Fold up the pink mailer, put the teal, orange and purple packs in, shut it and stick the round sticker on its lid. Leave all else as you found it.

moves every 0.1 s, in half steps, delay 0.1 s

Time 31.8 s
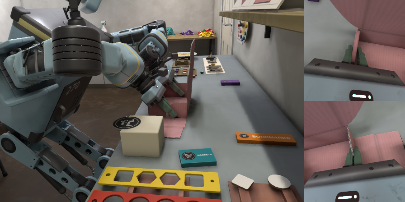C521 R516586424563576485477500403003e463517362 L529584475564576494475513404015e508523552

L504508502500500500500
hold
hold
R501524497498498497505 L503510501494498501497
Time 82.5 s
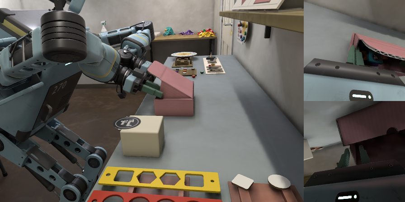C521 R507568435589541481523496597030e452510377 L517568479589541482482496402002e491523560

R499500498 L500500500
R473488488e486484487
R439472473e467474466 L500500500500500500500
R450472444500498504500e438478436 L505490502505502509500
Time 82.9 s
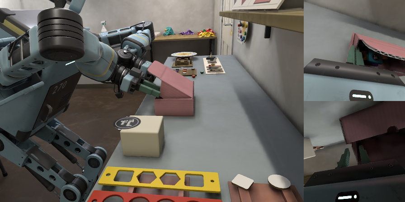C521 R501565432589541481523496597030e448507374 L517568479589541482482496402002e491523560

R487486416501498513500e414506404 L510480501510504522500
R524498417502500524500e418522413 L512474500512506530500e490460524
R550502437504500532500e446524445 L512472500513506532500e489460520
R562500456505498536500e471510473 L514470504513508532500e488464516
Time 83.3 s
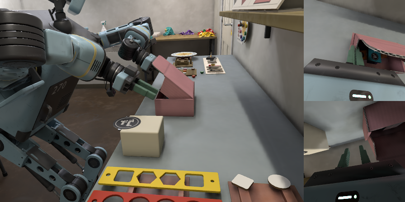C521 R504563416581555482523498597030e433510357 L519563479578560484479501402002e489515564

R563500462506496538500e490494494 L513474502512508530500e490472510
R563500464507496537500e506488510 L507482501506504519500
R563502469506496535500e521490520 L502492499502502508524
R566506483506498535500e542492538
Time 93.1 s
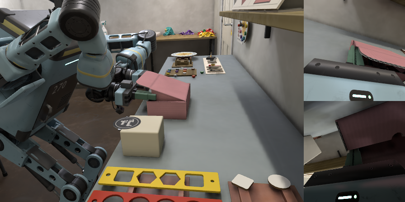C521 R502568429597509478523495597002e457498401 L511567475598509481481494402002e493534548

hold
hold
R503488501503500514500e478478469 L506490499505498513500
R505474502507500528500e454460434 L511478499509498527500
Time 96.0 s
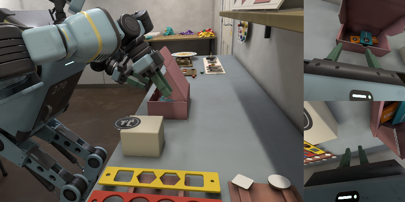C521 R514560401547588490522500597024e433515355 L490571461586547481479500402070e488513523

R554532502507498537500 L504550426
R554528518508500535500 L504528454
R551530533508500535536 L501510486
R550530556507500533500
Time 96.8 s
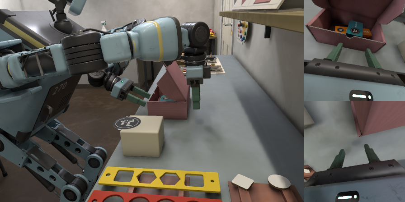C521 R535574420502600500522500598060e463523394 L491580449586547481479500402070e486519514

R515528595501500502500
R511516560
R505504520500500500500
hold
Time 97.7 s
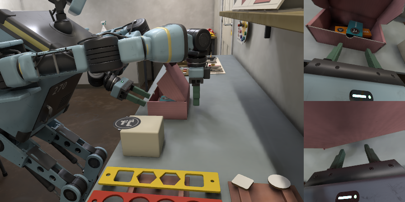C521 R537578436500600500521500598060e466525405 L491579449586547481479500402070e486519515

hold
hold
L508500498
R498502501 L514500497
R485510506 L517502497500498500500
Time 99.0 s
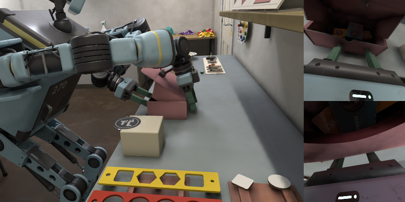C521 R536583437530595493521501598060e462522390 L495580448586547482479500402070e487519515

L452444509505500525460
R502502499 L442432512506502531460e496452525
L445430513506500531467e487434521
L460422507505500525500e484430525
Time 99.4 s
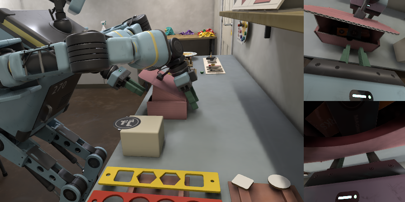C521 R537582437539592492520500598060e460521388 L485568450576563484480500402011e486509520

L485416502504500519500e487448526
L511412499e491460528
L527420494e491468526
L520450495
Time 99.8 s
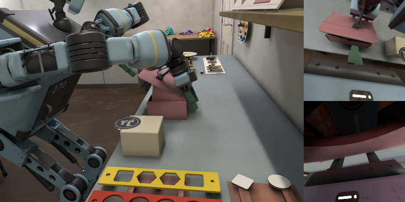C521 R537582437539592492520500598060e460521388 L483549450569571486480500402000e483499526

hold
L502498499500500500500
hold
L502504499
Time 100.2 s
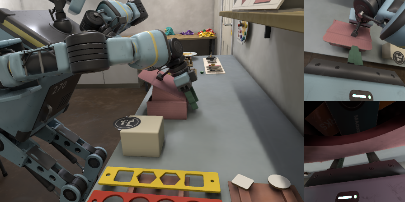C521 R537582437539592492520500598060e460522388 L485545450569571486480500402000e483498527

L512516498
L525526495500498500500
L526526497
L519518496
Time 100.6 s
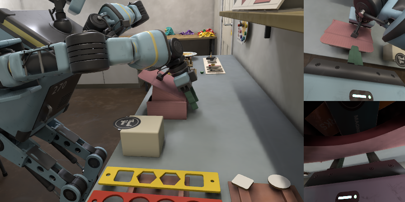C521 R537582437539592492520500598060e460522388 L489549449569571486481500402000e484501527

R496500500 L511514499499500498500
R490500503500500500500 L508516498500500496500
R490500503501500502500 L508522498499500494500
R491498505 L511528499498500492500
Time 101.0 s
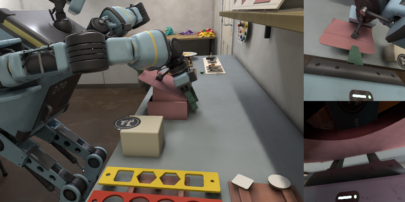C521 R536582437539592492520500598060e460522388 L489552449570570485480500402000e485502526

R491498505500500504500 L513528499498498492500
R490496506 L515524498500498491500
R488494507500500504500 L518520499500498491500e499500494
L520520498498498492500e500502496
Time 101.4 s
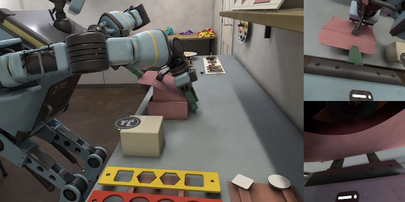C521 R536582436537593492520500598060e460521388 L488556449573566485480500402000e485503524

R491496508499498503500 Le502504499
hold
hold
hold
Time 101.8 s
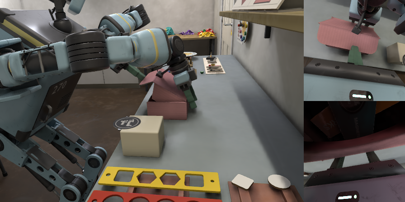C521 R535581437535593493520500598060e460521388 L489558449574565485480500402000e485504524

R495500503500500500500 L511508499499500494500
R493498504501500502500 L515516498498500492500
L520518498498498492500
R495498503501500502500 L521516497498498492500
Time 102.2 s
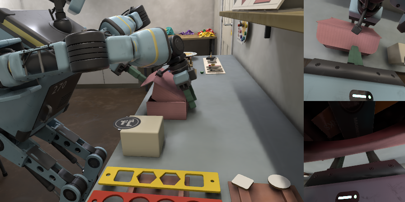C521 R535581437534594493520500598060e460521388 L491560449576563484480500402000e485505523

L523518496500500491500
L525522495499500489500
R499500503499498498500 L525524495498500488500
R501502502 L526524497498498488500
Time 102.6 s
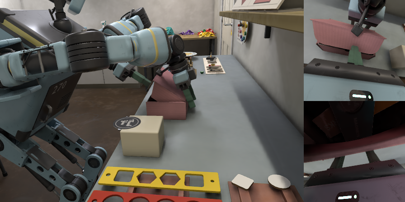C521 R534580437533594494520500598060e460521388 L495564448580558484480500402000e486507522

R503504501498500497500 L526524497499498489500
R504506500497500495500 L523522496497500490500
R508512498497500490500 L517514497498500492500
R512518498497500486500 L512506498
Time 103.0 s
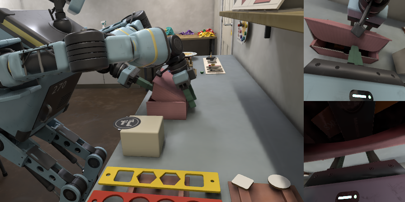C521 R535581437538592493520500598060e460521388 L499569447584551483480500402000e486511520

R514520497495500482500 L506500499
R516522496494500481500 L500500500
R514522497495500482500 L495498503e496490498
R512522498497498486500 L490498503
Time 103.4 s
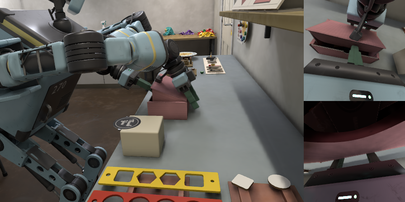C521 R538581437549587491520499598060e460521386 L498569447585551483480500402000e486511520

R510522497 L481494504
R505522497 L480488505501500502500
L497472499501500511500
L519462496503500517500
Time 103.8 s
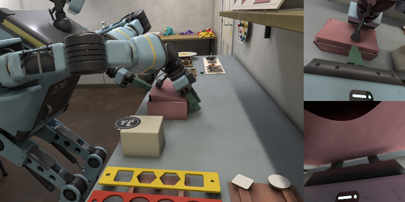C521 R539583437551586491519499598060e460522386 L495566448583553483480500402000e486509520

L534490495503500521500
L537524493505500520500
L525534495502500512500e507514508
R503504498 L508526498500500504500e501506497
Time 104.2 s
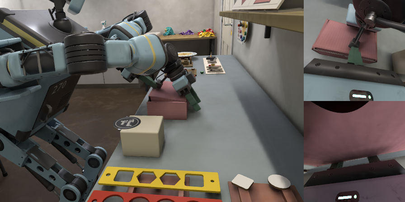C521 R539584437551585491519499598060e460522386 L502568447575564485480500402000e487511525

R509478495e498484505 L498520501e502512496
R514458497 L498520501e503512498
R511466499 L500514500
hold
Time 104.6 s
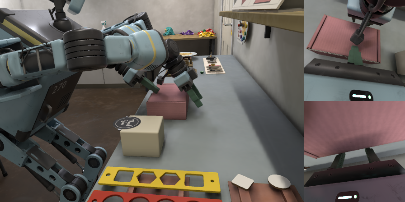C521 R541578436552585490519500598060e460519387 L502571447575564485480500402000e488512524

hold
L500502500
R500492500 L498498505
R499456498 L489476534
R494420494503502498500 L484450564501500502500
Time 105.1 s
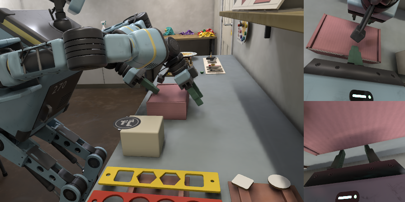C521 R541577436552585490519500598060e459517387 L501571448575564485480500402000e488511527

R471422477513502495500 L498448577499502510500
R447448459526500492500 L518464568495504519500e503480606
R436474444532500491500 L527478540492506527500e501496591
R431484440534500490500 L527482512494506533500
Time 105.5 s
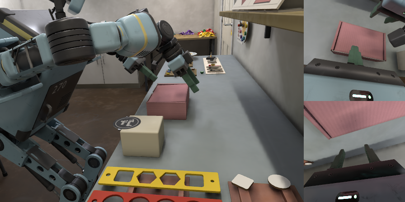C521 R533562430555583501520486597060e448514370 L502561463568571482478495402000e489507547

R430488441535500492500 L527488499493506536500
R428490442535500494500e397530407 L527490494493506536500
R428490442536498495500e389530418 L526490492493506536500
R428490442536498495500 L523488492493506536500
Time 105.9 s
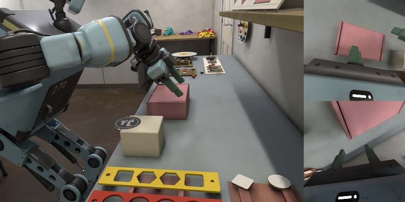C521 R518559417560577522518460590060e426520350 L508558462546585475477484404000e489511554

R428488442536498495500 L523486492493506536500
R428488442536498498500 L524486493493506536500
R428486442536496498500 L524488493496506537500
R429488444535496501500 L521488493496506534500
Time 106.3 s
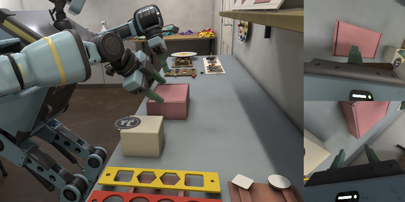C521 R502556404562566542516437576060e401529339 L513555461520593469479473406000e491516553

R428490442535496501500 L513492495496504521500
R428492442535494501484
R428498442536494503500 L500500500500500500500
R429508444536494503500 Le499492498
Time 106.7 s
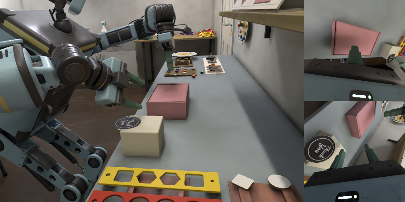C521 R489554393560555558514421560053e383533337 L516554460507594467480468407000e491518552

R432516444536492503500e425508513
R430516445534490504500e436512513
R430516445535490505500e447512512
R434512448532490505500e460510511 Le501500502
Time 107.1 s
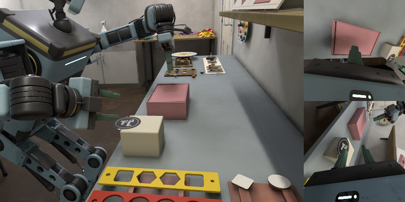C521 R471557379555536575514407535044e362536340 L516554460507594467480469407000e491517552

R459508468520494503500
R487502489
hold
hold
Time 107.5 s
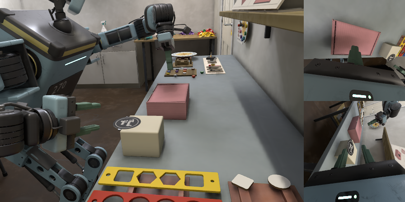C521 R464558373552527581515404523044e359537341 L516554460507594467480469407000e491517552

hold
hold
R501502502
hold
hold
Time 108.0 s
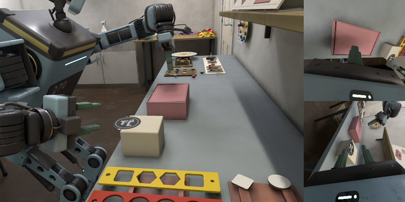C521 R464559373552528581515404523044e360537341 L516554460507594467480469407000e491517552

hold
R505530513507498496486
R514558529512498493480
R528552546509500495500 L499500498
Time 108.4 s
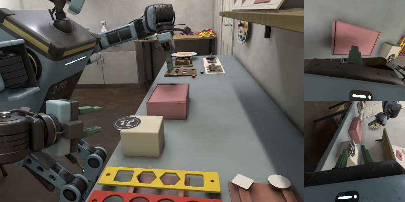C521 R465563375552524582513403520033e360537341 L516554460507594467480469407000e491517552

R536530555503500498474
R525514541
R510506517
hold
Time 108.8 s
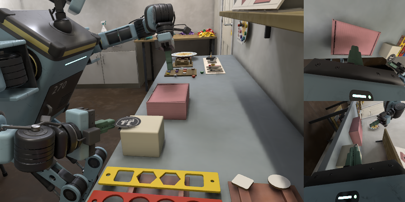C521 R470569384552521583511402517000e367537339 L515554459507594467480469407000e491517551

hold
hold
R498496505
R493486508
R486460508500504500500
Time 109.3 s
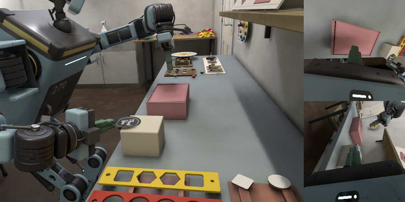C521 R470569385552521583512402517000e366537339 L516554460507594467480469407000e491517552

R485438513501506502500
R502448545503510505500
R528470574504512507500
R538482587504514507500
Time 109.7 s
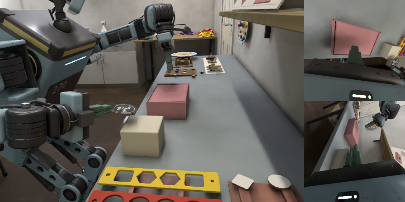C521 R469558392556521580515402516000e364536340 L515554460507594467480469407000e491517552

R538486587504514507500
R536488583504514507500
R535488579504514507500
R529490559503510505500
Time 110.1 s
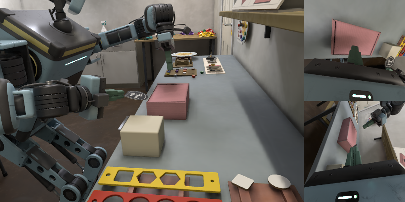C521 R478555410563523574522403511000e375536338 L515554460507594467480469407000e491517552

R518494536504506502500
R512500521503504501500
R511502519501504502500e526494497
R514500520501504502500e526490497
